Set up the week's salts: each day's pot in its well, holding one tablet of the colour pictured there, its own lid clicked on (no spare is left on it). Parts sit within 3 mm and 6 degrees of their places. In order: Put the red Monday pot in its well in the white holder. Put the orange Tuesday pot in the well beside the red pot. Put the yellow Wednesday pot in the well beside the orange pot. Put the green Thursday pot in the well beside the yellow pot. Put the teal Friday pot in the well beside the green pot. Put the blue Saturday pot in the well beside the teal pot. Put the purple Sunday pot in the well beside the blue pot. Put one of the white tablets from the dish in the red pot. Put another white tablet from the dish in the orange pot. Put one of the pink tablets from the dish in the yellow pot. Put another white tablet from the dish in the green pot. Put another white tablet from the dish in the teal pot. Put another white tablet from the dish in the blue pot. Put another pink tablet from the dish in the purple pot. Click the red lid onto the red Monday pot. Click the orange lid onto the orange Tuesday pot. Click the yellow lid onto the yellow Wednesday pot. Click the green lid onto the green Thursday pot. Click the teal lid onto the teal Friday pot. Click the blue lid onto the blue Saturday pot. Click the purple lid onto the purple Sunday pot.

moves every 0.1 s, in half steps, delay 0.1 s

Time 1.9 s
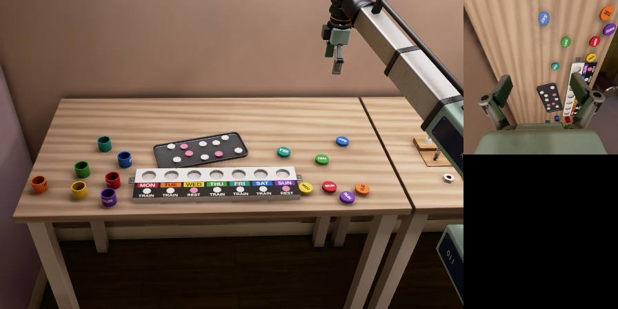C540 R585676569500600500503500400096e594626547

hold
B504500500
B513500500
B527500500
B541501500
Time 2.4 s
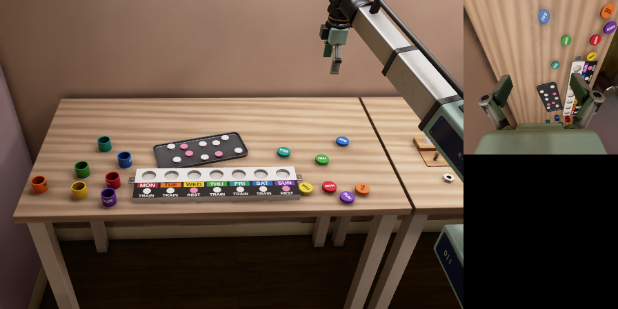C540 R582676569500600500503500400096e592626546

B552501500
B559501500
B563501500
B565501500
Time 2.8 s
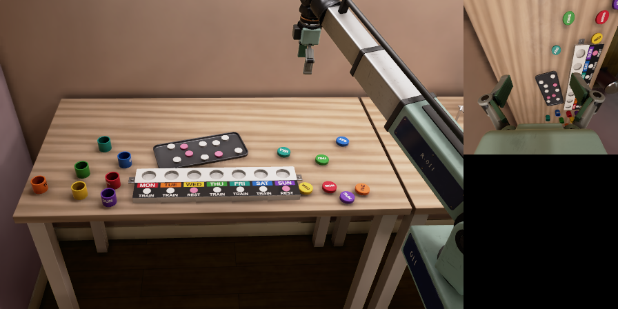C540 R559676568500600500503500400096e572626545

B563501499
B558501499
B550501500
B540500500
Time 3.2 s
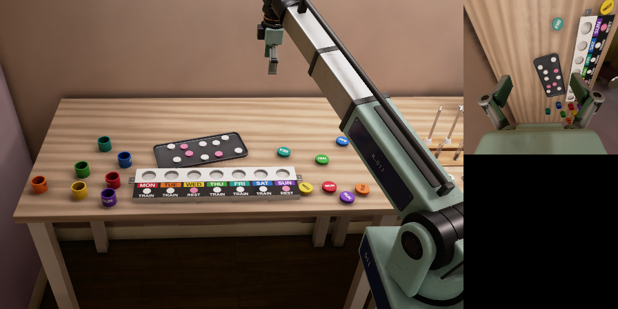C540 R534676566500600500503500400096e546626544

B526500500
hold
hold
hold
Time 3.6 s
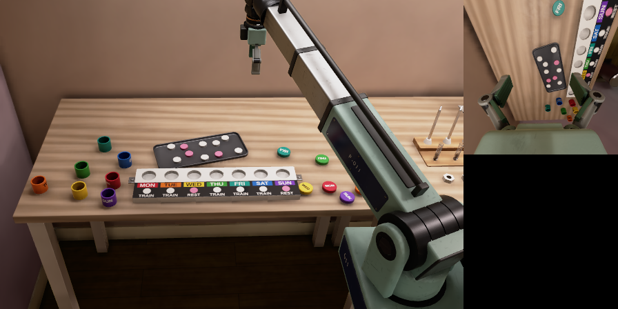C540 R524676566500600500503500400096e534626544

hold
hold
hold
hold
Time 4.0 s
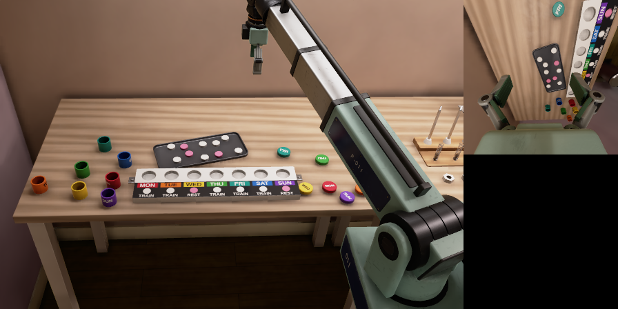C540 R525676566500600500503500400096e534626544

hold
hold
R484508492500514500466
R464518480500526500500
R435532466500538500500
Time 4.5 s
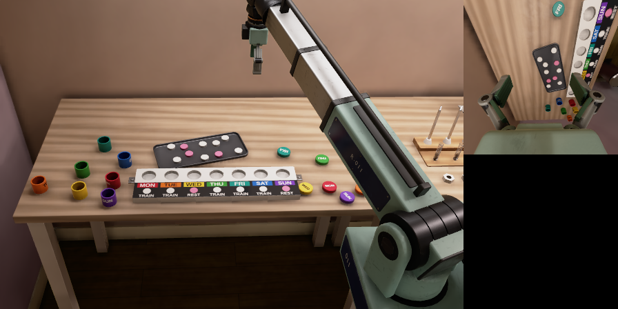C540 R525676566500600500502500400096e534626544

R412544455500542500500
R394552446500544500500
R384558439500544500500
R381560437500544500500
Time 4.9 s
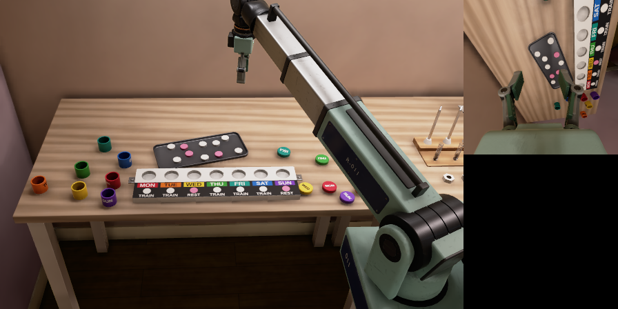C540 R513682560500600500481500402062e524631538

R379560435500544500500
R379560435500546500500
R379560435499546502500
R378560437499546502500
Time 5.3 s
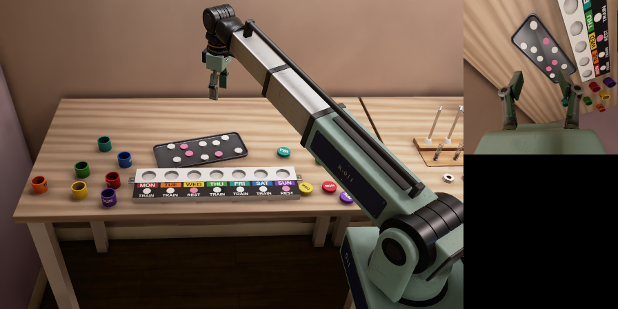C540 R495691550501600500459500409062e508639530

R378560437499544502500
R378560437502544501500
R378560434502544501500
R378560434500544500500
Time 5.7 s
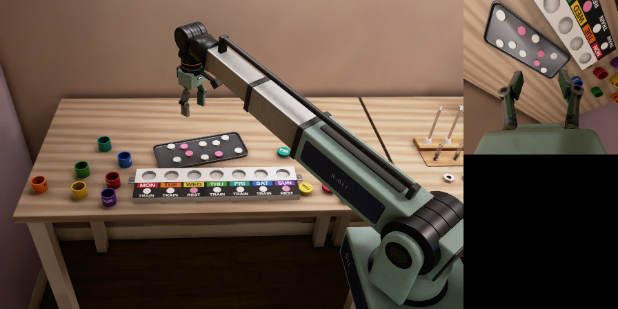C540 R476700541500600500438500422062e491647522

R378560434499544502500
R378562437499544502500
R378560437500546500500
R379562435500546500500
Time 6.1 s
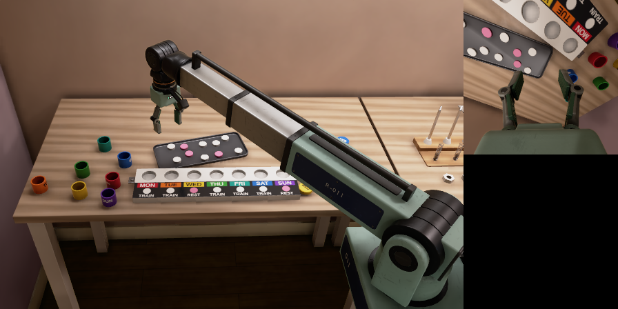C540 R457710531500600500421500438062e475655513

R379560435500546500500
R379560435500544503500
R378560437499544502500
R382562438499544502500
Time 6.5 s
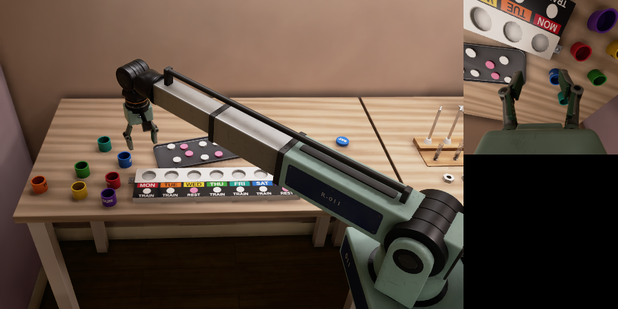C540 R438719521501600500409501459062e457663505

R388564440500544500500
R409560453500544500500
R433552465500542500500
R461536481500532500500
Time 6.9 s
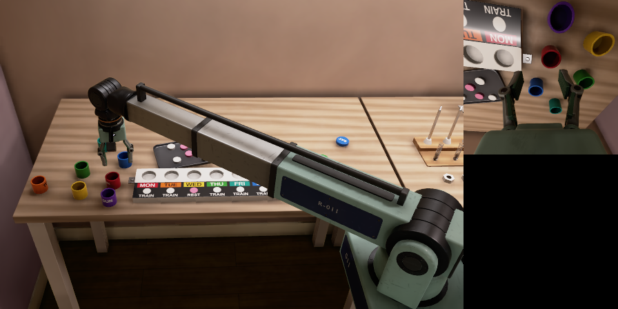C540 R421729512501600500402501482062e441672498

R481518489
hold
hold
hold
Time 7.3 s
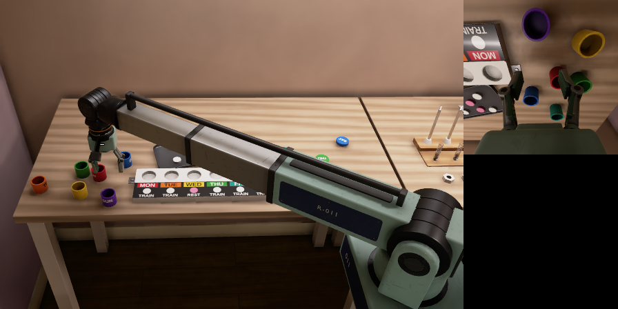C540 R416733509501600500400501495062e437675496

hold
R492500506500484500500
R484498513500468500500
R472496524500454500500
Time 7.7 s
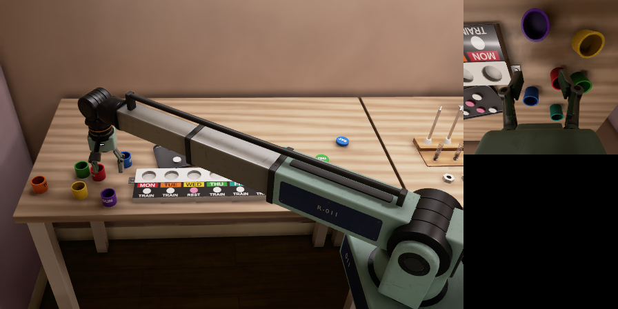C540 R416733509501600500400501494062e437676496

R462494530500448500500
R455494538500448500500
R452496538500446500500
R460502532499446502500
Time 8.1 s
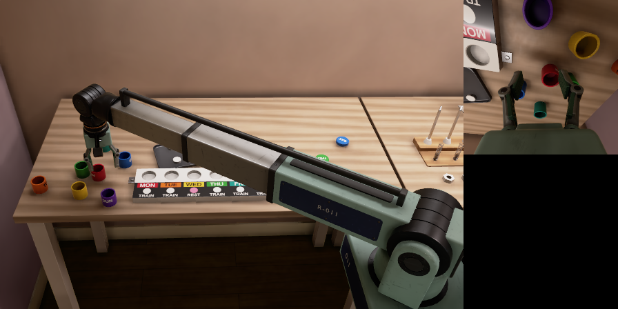C540 R411732513501600500405501469062e431675500

R469506524499448502500
R481508513500462500500
hold
hold
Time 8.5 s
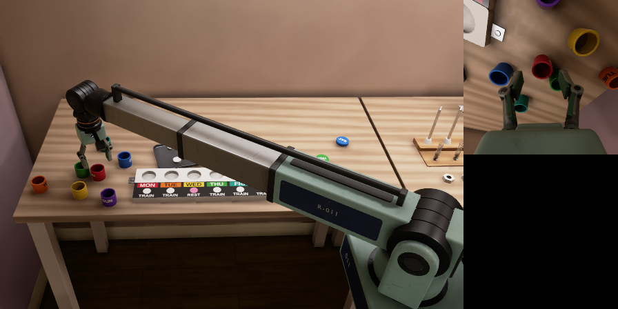C540 R405733518500600500416500445062e426675504

hold
hold
hold
R499526502500488500500
R499550502500480503500
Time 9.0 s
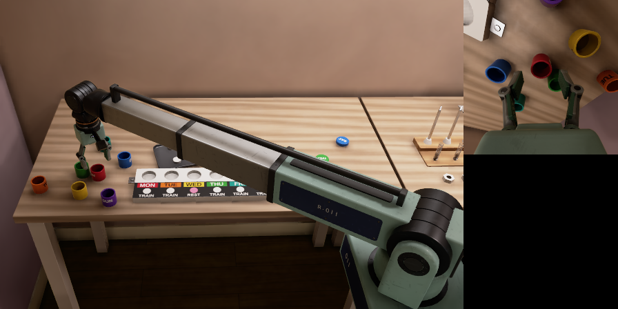C540 R405733518501600500419500442062e426676504

R497558503499478502500
R499544502500486500500
R499524502
hold
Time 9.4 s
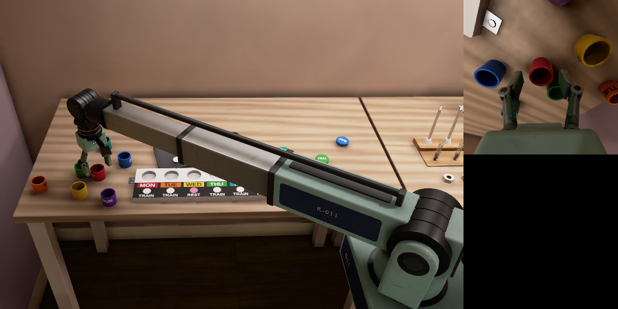C540 R405740518500600500425500434062e426682505

hold
R500502500500500500473
hold
hold
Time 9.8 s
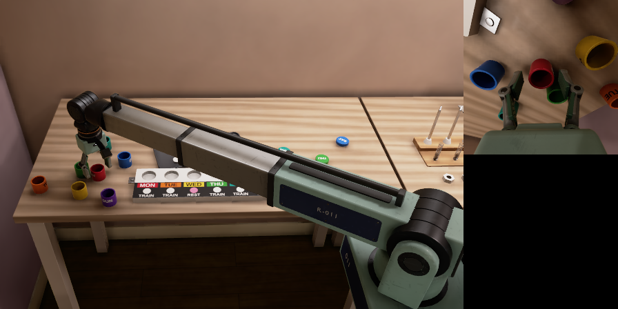C540 R404742518500600500425500434062e425683505

hold
hold
hold
R500500500500500500492
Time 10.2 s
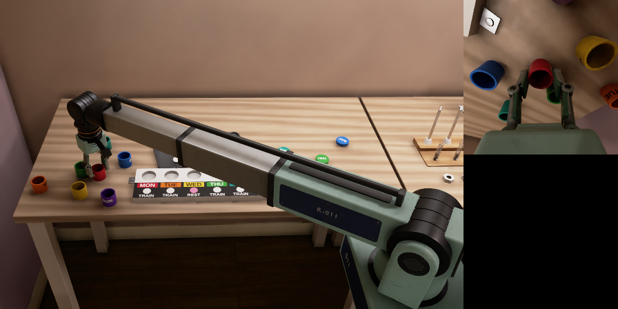C540 R404742518500600500425500434041e425683505

hold
hold
R504486498
R514470499500502500500
R538456495500514500500
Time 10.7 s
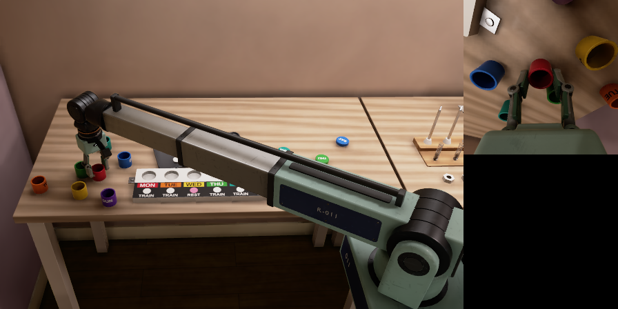C540 R404742518500600500425500434041e425683505

R565450494500528500500
R590452492500538500500
R609458492500544500500
R619468492500546500500
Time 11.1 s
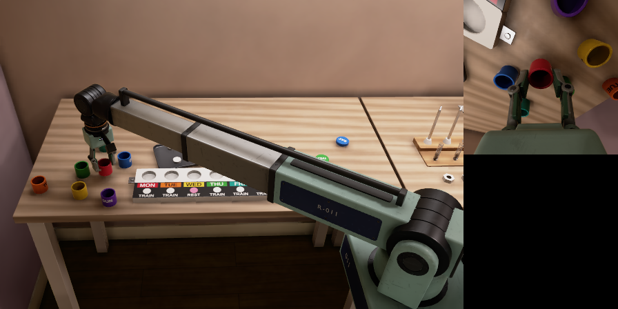C540 R412735518500600500418500442041e433677504

R621476492500546500500
R620482491500546500500
R611488491500546500500
R593498495500546500500
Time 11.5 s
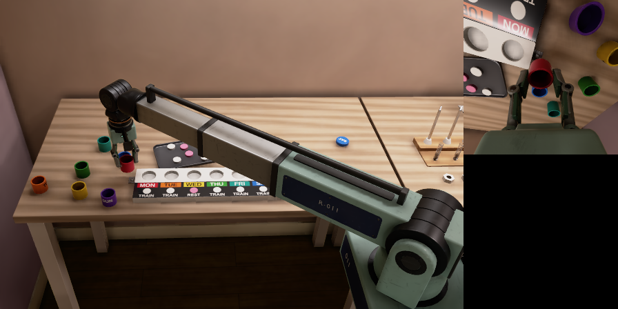C540 R430730516500600500407500464041e451673501

R569506495500544500500
R542508496500532500500
hold
hold
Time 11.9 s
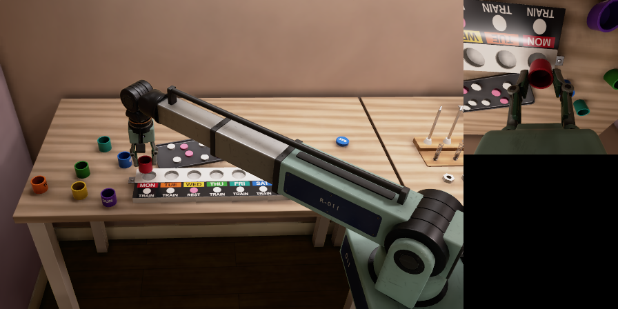C540 R443730515500600500401500486041e463673500

hold
hold
hold
R500520500
R500538500
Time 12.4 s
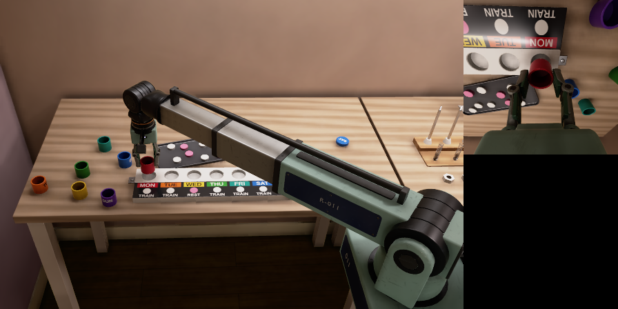C540 R444731515500600500401500489041e464673500

R500550500
R500548500
R500536500
R500524500500500500513
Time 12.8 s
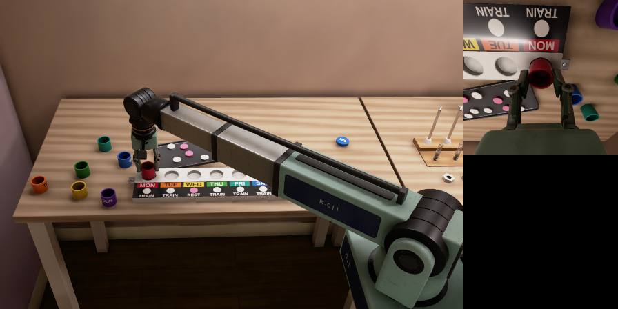C540 R444737515500600500401500489041e464679500

hold
hold
R500502500
hold
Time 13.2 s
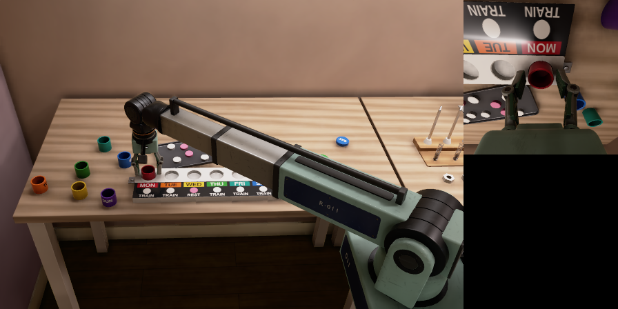C540 R444740515500600500401500489054e464681500

hold
R500480500
R496458499
R474436497
R445426491500502500507
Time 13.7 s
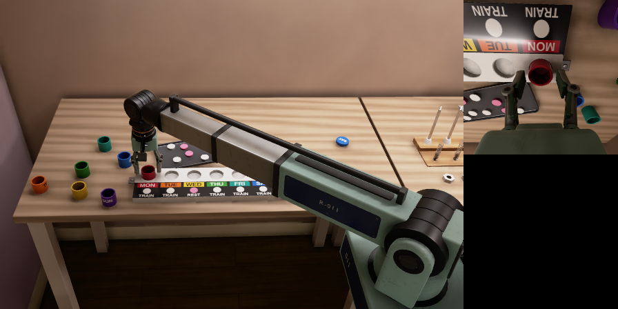C540 R444736515500600500401500489054e464679500

R408442485
R380468481
R363488477500502500500
R356500476500504500500
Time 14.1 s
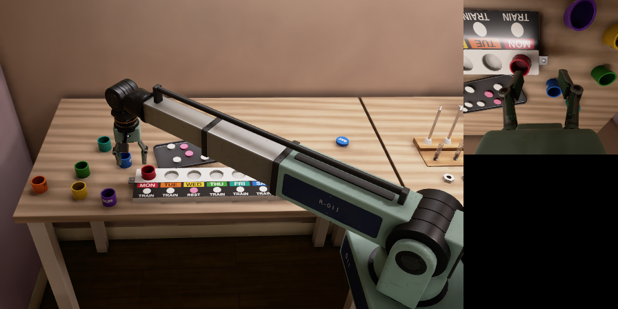C540 R430728513500600500400500490061e453671499

R354504475
R353506476
R352506475500502500500
R352506475
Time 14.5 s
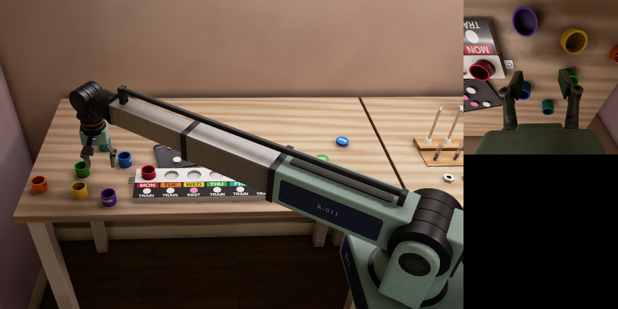C540 R408729509500600500400500492061e432672497

R352506475500504500500
R353506476
R356508476
R363512477499502502500
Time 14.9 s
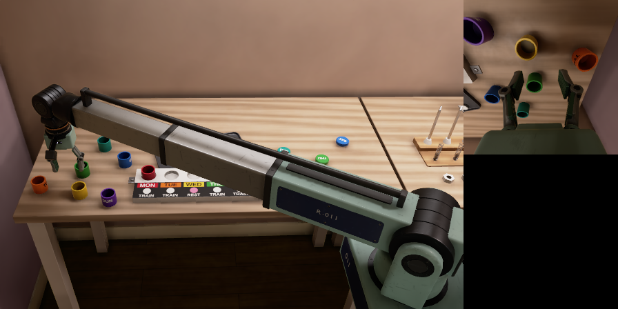C540 R385730506501600500400501494061e410672494

R385518479499502502500
R413522485
R447518492500502500500
hold
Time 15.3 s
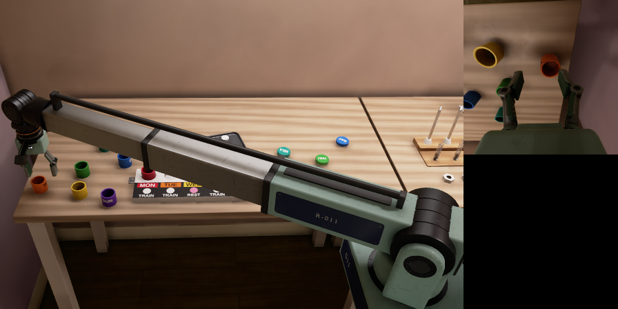C540 R368732503500600500400500495061e391674492

hold
hold
hold
R493528505
R488552508
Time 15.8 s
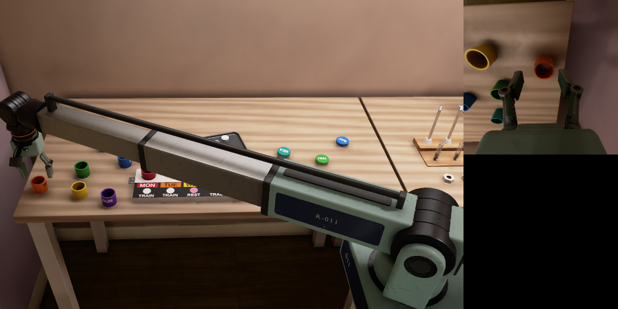C540 R365733502500600500400500495061e388676492

R487558510
R492546506
R497524503
hold
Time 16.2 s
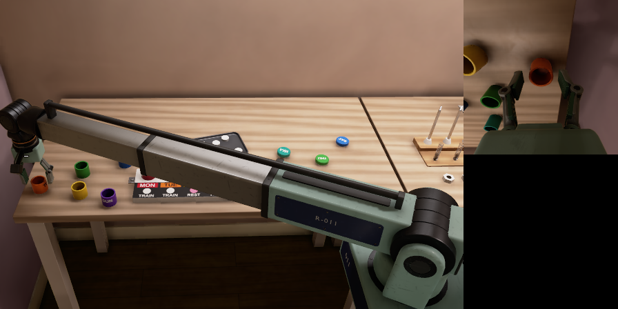C540 R364740504501600500400501495061e386682493

hold
R500502500502500501474
hold
R500500500
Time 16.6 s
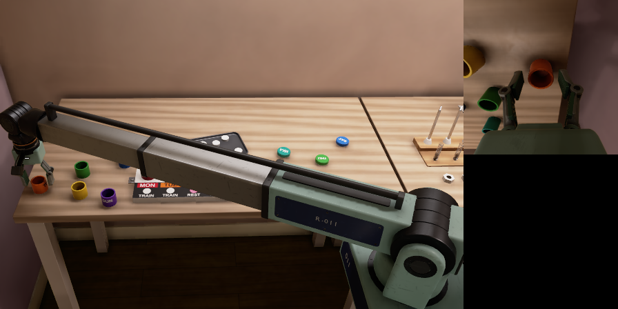C540 R364742504500600500400500495061e386684493

hold
hold
hold
R500500500500500500492
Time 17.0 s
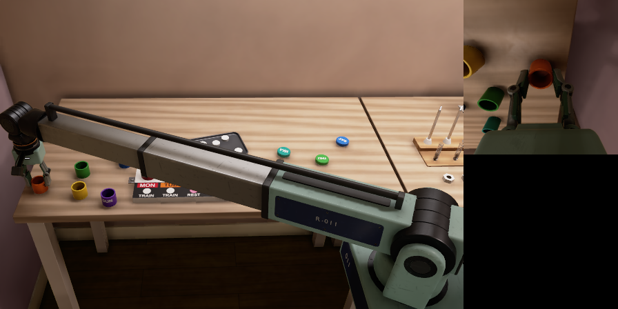C540 R364742504500600501400500495041e386684493

hold
hold
R504478501
R514456502
R542432506
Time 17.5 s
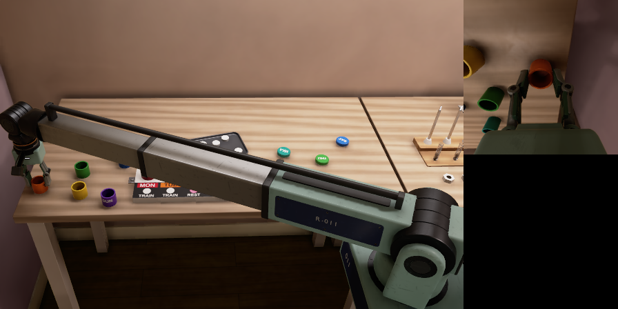C540 R364741504500600501400500495041e387683493

R575422510
R609432513
R633452515
R648472517
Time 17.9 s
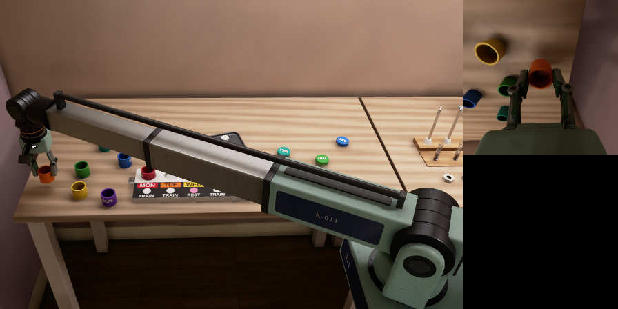C540 R373731505500600501400500495041e395674494

R655484520
R658490520498500499500
R659494518
R659494518
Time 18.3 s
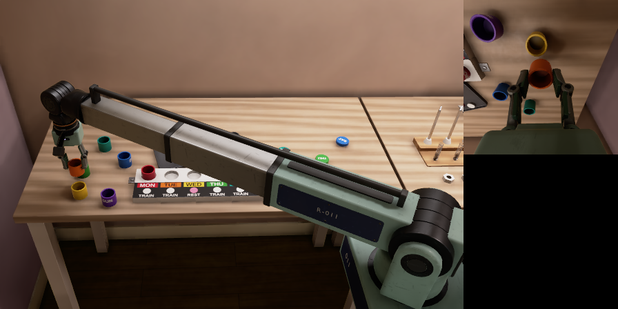C540 R396727508500600501400500495041e418670495

R658496520
R658494520
R658494520
R656494519
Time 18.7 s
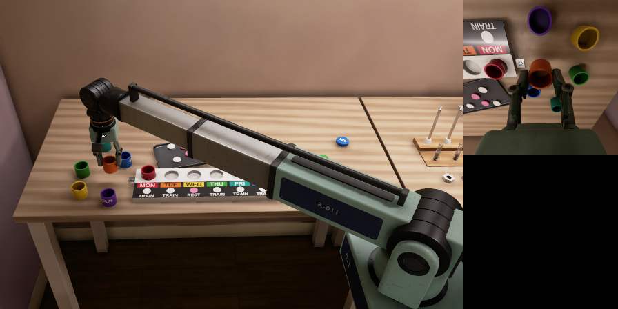C540 R420726511500600500400500495041e441670497

R658496520
R655502520
R646510518
R619524514
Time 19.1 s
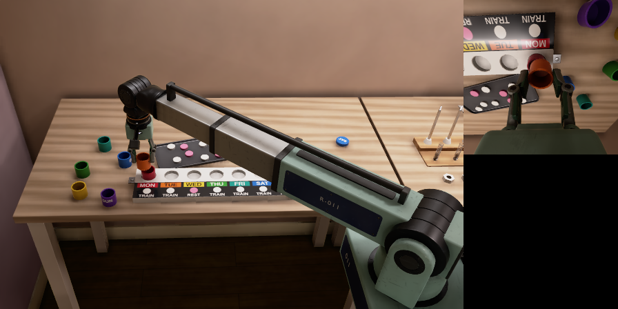C540 R445726514500600500400500495041e465669499

R586534509
R549530504
R523520504
hold
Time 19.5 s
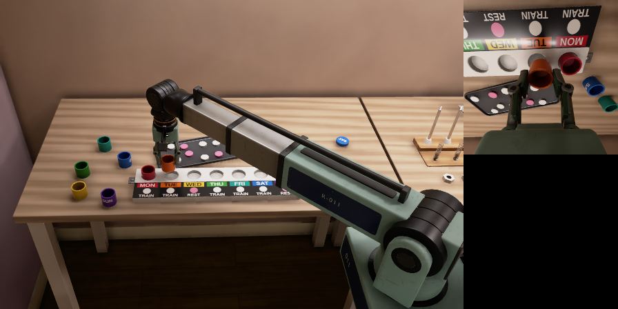C540 R460730516500600500400500495041e479673499

hold
hold
hold
R500518500
R500536500
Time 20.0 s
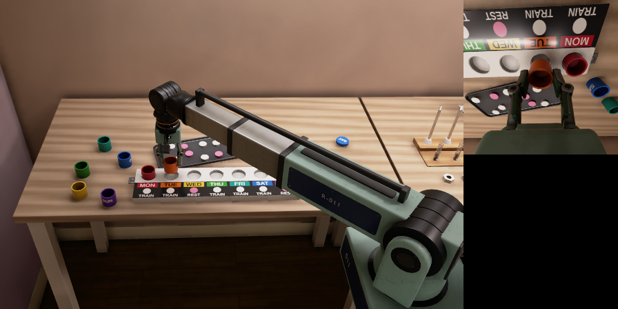C540 R461731516500600500400500495041e480673499

R500548500
R500548500
R500536500
R500524500500500500514
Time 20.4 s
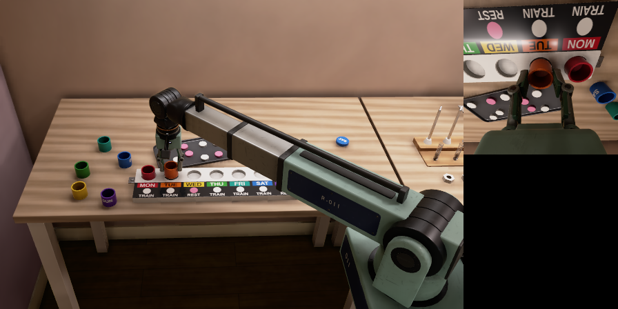C540 R461737516500600500400500495041e480679499

R500514500
hold
hold
hold
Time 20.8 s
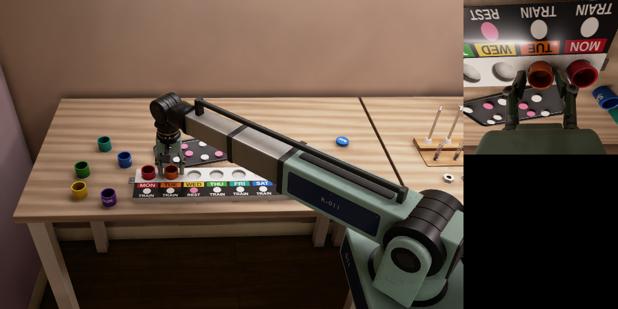C540 R461740516500600500400500495055e480681500

hold
R500480500
R496458499
R472434493
R443426484500500500507
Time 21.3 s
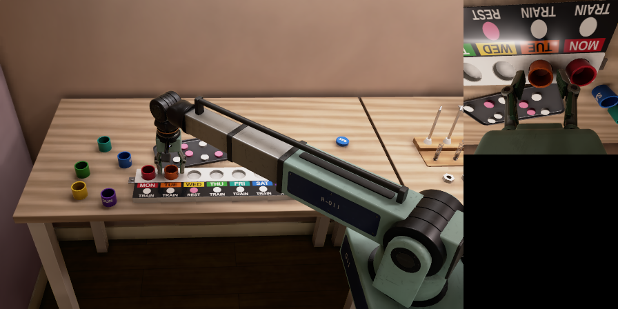C540 R461738516500600500400500495055e480679500

R408444476
R382470466
R365490462
R356500460
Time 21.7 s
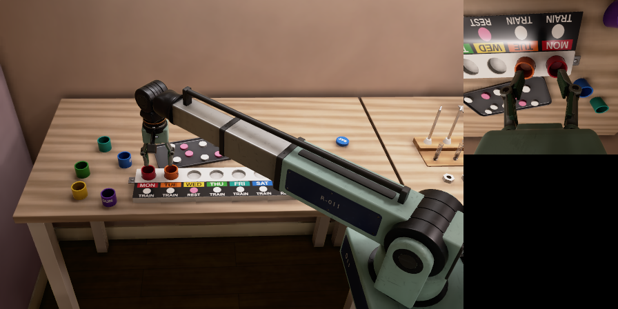C540 R450729513500600500400500495062e470672497

R353504461
R353506461
R353506461
R354508459
